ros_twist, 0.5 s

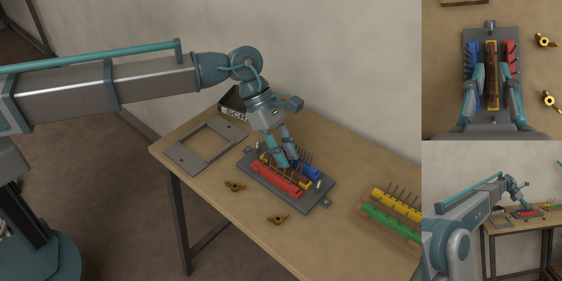R 592 636 63, 63 0 -78, 0 -100 0, 23. Base. Camera 830 180 609, -52 48 -71, 70 71 -2

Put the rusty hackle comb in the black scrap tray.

twist: {linear: {x: 0.000, y: 0.000, z: -0.032}, angular: {x: 0.00, y: 0.00, z: 0.00}}
gripper: {position: 0.023}
cmd_vel: {linear: {x: 0.000, y: 0.000}, angular: {z: 0.000}}
